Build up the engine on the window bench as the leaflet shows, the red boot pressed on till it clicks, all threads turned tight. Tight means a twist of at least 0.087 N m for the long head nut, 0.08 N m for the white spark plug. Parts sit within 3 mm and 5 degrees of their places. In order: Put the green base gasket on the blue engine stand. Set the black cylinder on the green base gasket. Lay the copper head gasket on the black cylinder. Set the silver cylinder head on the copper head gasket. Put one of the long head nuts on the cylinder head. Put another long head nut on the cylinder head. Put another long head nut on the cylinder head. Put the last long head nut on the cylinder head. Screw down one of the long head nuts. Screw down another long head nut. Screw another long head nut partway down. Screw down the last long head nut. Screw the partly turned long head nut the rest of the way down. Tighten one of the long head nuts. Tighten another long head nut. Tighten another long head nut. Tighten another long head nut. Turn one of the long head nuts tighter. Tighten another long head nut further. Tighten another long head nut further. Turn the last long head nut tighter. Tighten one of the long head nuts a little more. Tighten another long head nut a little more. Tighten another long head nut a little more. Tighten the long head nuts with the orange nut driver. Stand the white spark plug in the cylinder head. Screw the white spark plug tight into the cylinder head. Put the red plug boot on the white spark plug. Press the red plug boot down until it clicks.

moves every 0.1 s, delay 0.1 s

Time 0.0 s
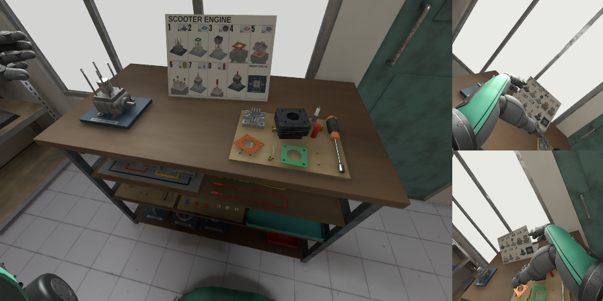C548 R582524317412527539533477591096t515488623i521606624m504606625r487607622l472604602e617567207 L414530331584510553552514416096t515512623i521394624m504394625r487393622l472396602e419601252 E507542

hold
R500498500 L500498500
R500493499e498500504 L500493499e497494496
R500487499e496498506 L500487499e496487492
R500481498e496491505 L500482498e497480491
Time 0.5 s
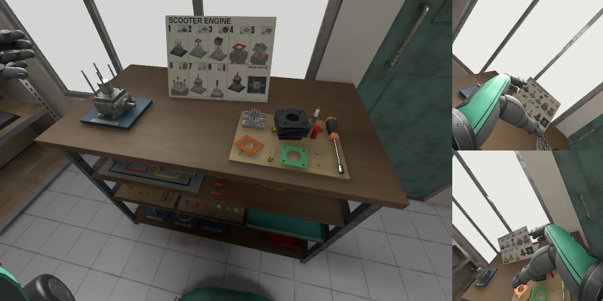C548 R582523317412527539533477591096t515488623i521606624m504606625r487607622l472604602e617569208 L414529331584510553552514416096t515512623i521394624m504394625r487393622l472396602e418602252 E508542

R500478498e497485504 L499478498e497477493
R500474499e499481505 L499474499501500500500e495475495
R500474501e499480505 L500474501e494475496
R500478501500500500500e499481503 L500477501e496477495
